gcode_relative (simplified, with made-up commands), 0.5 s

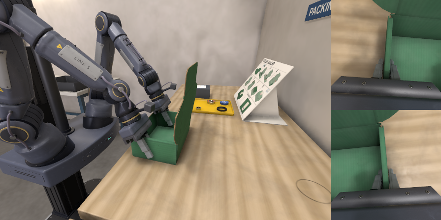R 482 -109 29, 45 -1 -89, -3 -100 0, 14. L 488 120 29, 45 -1 -89, -3 -100 0, 14. Base. Camera 664 -503 359, -28 88 -38, 95 30 -2

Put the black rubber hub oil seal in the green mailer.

T1 G91 G1 X-1.3 Y-1.2 Z65.5 A0.0 B0.0 C0.3 S13.7
T2 G91 G1 X-0.8 Y0.5 Z61.9
M100 (base) -0.3 0.0 0.0
